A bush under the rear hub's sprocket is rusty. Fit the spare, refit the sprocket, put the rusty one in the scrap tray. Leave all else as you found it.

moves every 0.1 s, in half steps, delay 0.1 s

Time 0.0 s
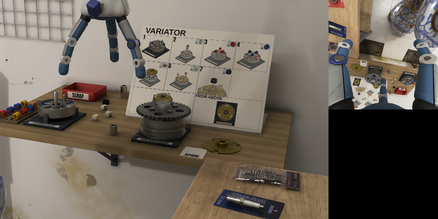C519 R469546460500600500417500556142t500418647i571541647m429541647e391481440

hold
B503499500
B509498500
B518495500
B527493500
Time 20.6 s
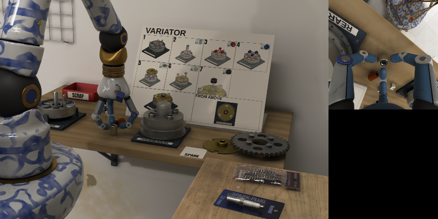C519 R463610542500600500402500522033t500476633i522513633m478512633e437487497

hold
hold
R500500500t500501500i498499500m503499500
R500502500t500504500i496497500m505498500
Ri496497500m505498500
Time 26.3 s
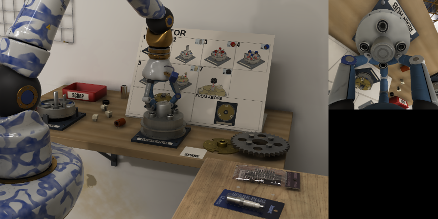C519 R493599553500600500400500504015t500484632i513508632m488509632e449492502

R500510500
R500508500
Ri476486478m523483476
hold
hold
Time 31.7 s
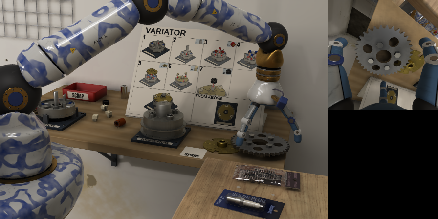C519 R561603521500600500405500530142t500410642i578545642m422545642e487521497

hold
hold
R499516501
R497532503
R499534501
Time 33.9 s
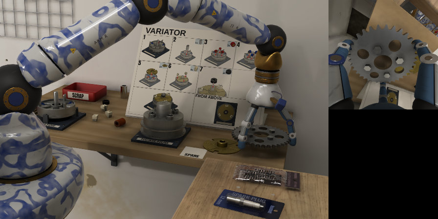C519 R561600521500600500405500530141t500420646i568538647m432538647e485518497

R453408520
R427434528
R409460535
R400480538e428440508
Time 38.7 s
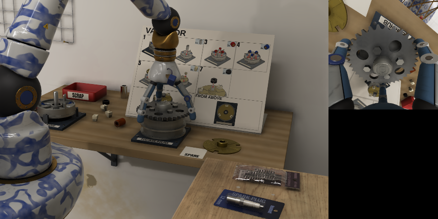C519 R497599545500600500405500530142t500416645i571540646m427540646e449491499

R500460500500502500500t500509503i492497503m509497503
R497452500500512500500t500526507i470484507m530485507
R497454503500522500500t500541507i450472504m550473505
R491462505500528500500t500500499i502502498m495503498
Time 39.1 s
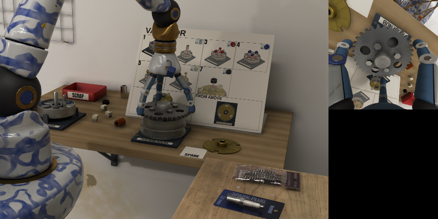C519 R497591545500600500407500536116t500431650i556532651m443532651e445489497

R484470510500532500500t500491495i515509494m484510494
R476482512500536500500t500491495i517510494m482510494
R471490514500536500500t500504498i501500496m500500496
R470496515499536501500t500511500i493496499m507496499
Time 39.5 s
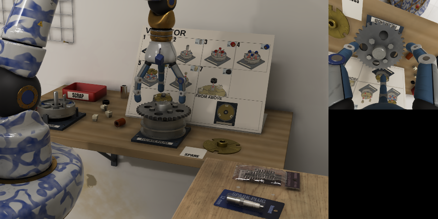C519 R493585547500600500418500558118t500433647i557533647m440534647e441487495

R469500516499536501500t500513500i490494500m509495500
R469500516500536500500i490494500m510494500
R469500516500536500500t500505500i490494500m510494500
R469500516500536500500t500502500i490494500m510494500
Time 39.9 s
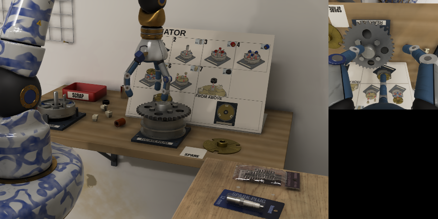C519 R487585550500600500434500575096t500445647i548528647m449529647e439487496

R470500515500534500500t500504500i490494500m510494500
R470500515500534500500t500506500i490494500m510494500
R470502515500536500500t500508500i489494500m510494500
R469504516500536500500t500511500i491495500m511494500
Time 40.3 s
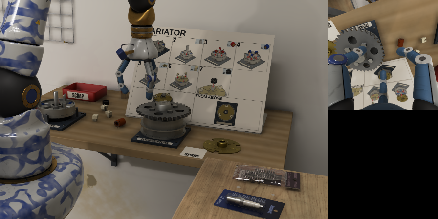C519 R480585554500600500460500591072t500451647i535520647m463521647e436487497

R470506515501536501500t500512500i495497500m506497500
R471510514501536501500t500512500i497498500m505497500
R471514514500536500500t500508498i488493496m512493496
R473518512500536500500t500520493i473484487m528484487
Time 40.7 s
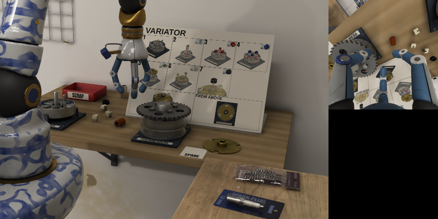C519 R474587557500600500482500598052t500464647i528516647m470517647e434487497

R477522511500536500500t500501500i499500500m501500500
R481524510500536500500t500498502i510506504m491505504
R483526508500534500500
R486530508500534500500t500498501
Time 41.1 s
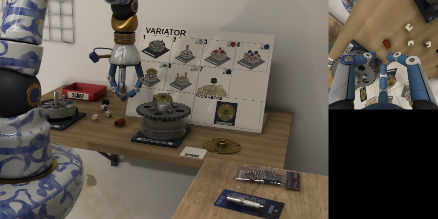C519 R468592560500600500513500599038t500470646i522513646m477513646e433488501

R490532504500536500500
R494532503500536500500
R496532501501536499500
R497532500501534499500
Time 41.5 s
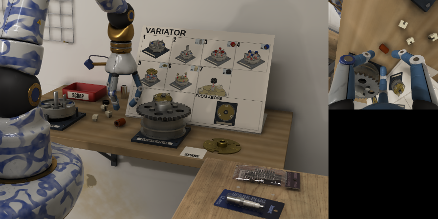C519 R466598560500600499535501594045t500469647i526515647m473515647e433489504

R497528500500530500500
R500516500500518500500
hold
R500500500
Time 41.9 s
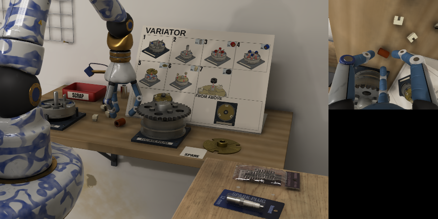C519 R466604561500600500554500584045t500469647i527515647m473515647e433491508

R500500500
hold
hold
R497518500
R497534500
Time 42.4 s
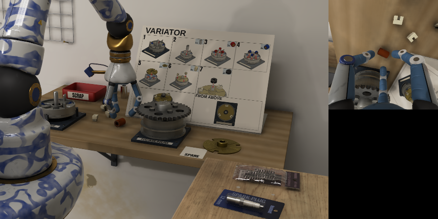C519 R466604561500600500554500584045t500469647i527515647m473515647e433491508

R499534501
R500526500t500503500i497498500m503498500e500508517
R500516497t500505500i495497500m505497500e498506513
R500506500
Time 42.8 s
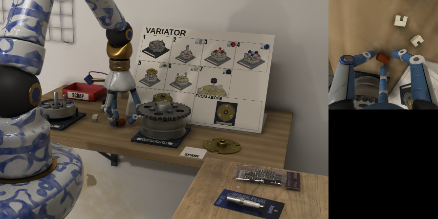C519 R466611561500600500554500584042t500471647i525515647m475515647e434493512

Rt500505500i495497500m505497500
Rt500505500i495497500m505497500
Rt500505500i495497500m505497500
Rt500505500i495497500m505497500
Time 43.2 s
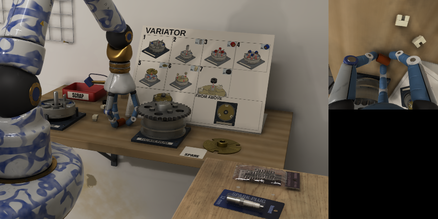C519 R466612561500600500554500584030t500476647i520512647m480512647e434493512

Rt500505500i495497500m505497500
R500500500t500502500i497499500m503499500
Rt500511495i484491491m516491491
Rt500523487i470483478m530483478
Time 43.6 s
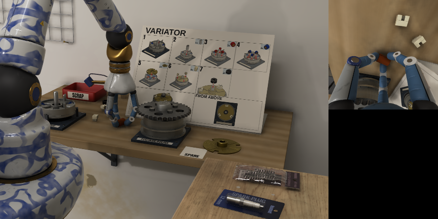C519 R466611561500600500554500584022t500481647i517509648m483509648e434493512

Rt500531479i462479465m538479465
Rt500526482i463482467m537482467
R500496500t500515490i462487469m538488469
R500478500t500511493i462490470
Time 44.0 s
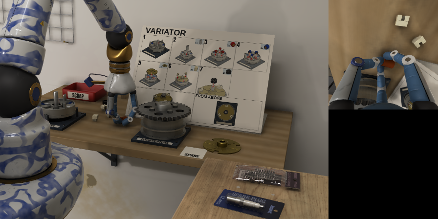C519 R466612561500600500554500584006t500495639i515500643m485501643e434493512

R499458504500504500500i461490469m539490469
R491440514500512500500
R484434529500518500500t500510493i460490468m540490468
R469448555500520500500
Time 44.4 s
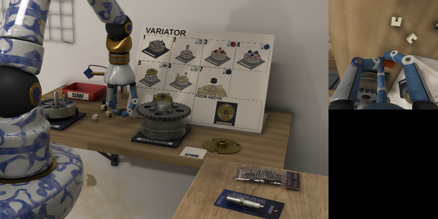C519 R464602563500600500559500581006t500495640i515501643m485501643e430490508

R459468576500522500500t500509494i460491468m540491468
R452486588500524500500
R447498592500524500500t500508495i460492468m540492468
R447502592500524500500
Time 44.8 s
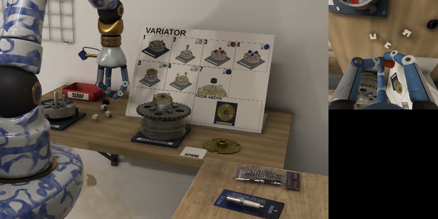C519 R456595577500600500570500571006t500495640i515501643m485501643e427493513

R447502592503524500500t500507496i460493469m540493469
R447500592503524500500
R446500594503524500500t500505497i460494469
R446502594503524500500
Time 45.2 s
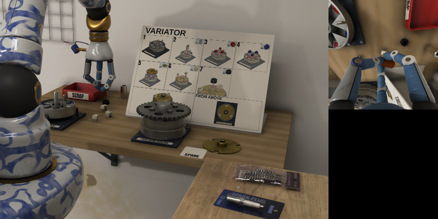C519 R445595596500600499582500557006t500495640i515501643m486501644e423502526

R449502591501522501500
R452502585501522501500t500503498i459494468m541494468
R456502578501520499500
R462506567501516499500t500502499i459495468
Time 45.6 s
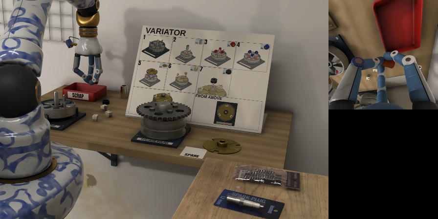C519 R433596616500600499591501542006t500495640i514501644m485502644e419516539

R469510555503514500500t500502500
R482518534503512500500t500501500i458495468m542495468
R491524517501508501500
R497516506501504501500m542495467
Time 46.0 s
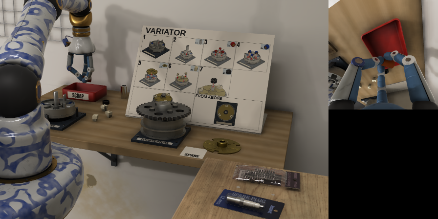C519 R426599627501600499595500531007t500495640i514502644m486502644e418532548

R501506501t500500501i458495467
R500498500
hold
R500502500
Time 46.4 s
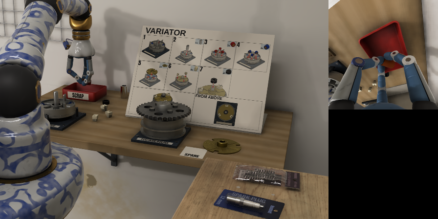C519 R426600628500600500595500530007t500495641i514502644m486502644e418532548

R503516503
R504532504
R503538503
R501538501
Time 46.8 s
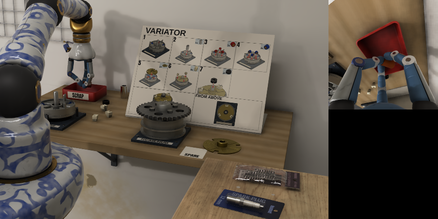C519 R427604629500600500595500530007t500495641i514502644m486502644e418534549

R501530499
R501522499t500499500
hold
R500502500
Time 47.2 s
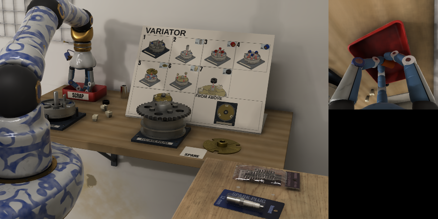C519 R427611629500600500595500530007t500494641i514502644m486502644e418536549

hold
hold
R500502500i464493474m536493474
Ri488497494m512497494
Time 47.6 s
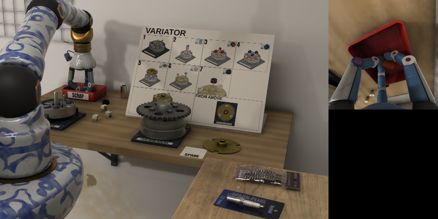C519 R427611629500600500595500530008t500493641i514502644m486502644e418536549

R500502500t500499500i500501500m500501500
Rt500499500i501501500m499501500
Rt500498500i501502500m499502500
Rt500498500i501502500m499502500
Rt500492501i504505501m496505501
R500498500t500488503i507509502m493509502
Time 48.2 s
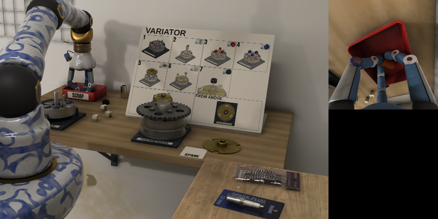C519 R427611629500600500595500530013t500491641i517502644m483502644e418536549

R500484500t500488504i509510503m492510503
R500466500t500492503i507510502m494510502
R500446497t500489502i506507501m494507501
R500430494t500486501i508507500m491506500
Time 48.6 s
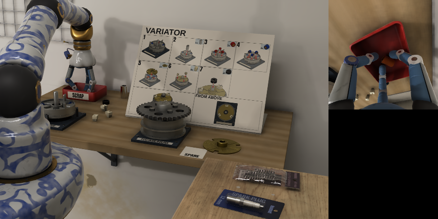C519 R427608629500600500595500530035t500478645i525512646m476512646e418535549

R500420483t500483501i512507500m488507500
R499418470t500482500i514508500m486508500
R497424459t500482500i515508500m485508500
R497434456t500488500i510506500m490506500
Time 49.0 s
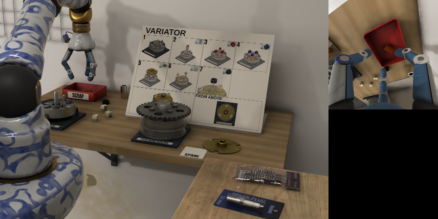C519 R427592625500600500595500530066t500459647i536521646m464521647e418526545

R498446460
R499454467
R499462473
R499470479
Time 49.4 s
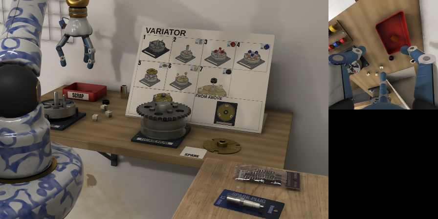C519 R426580617500600500595500530089t500447647i545526647m455526647e416513536

R500484489
hold
hold
hold
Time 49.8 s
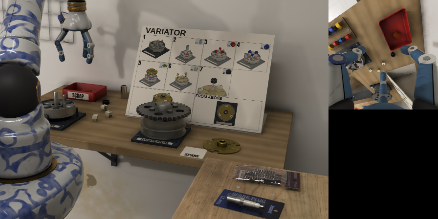C519 R426576614500600500595500530089t500447647i546526646m454526647e416510534

hold
hold
hold
hold
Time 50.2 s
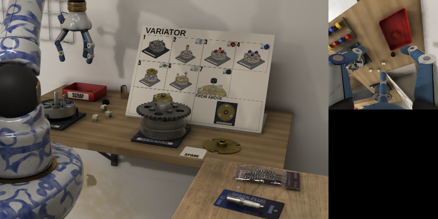C519 R426576614500600500595500530089t500447647i546526646m454526647e416510534

hold
hold
hold
hold
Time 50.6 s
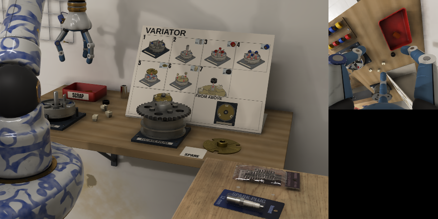C519 R426576614500600500595500530089t500447647i546526646m454526647e416510534

done
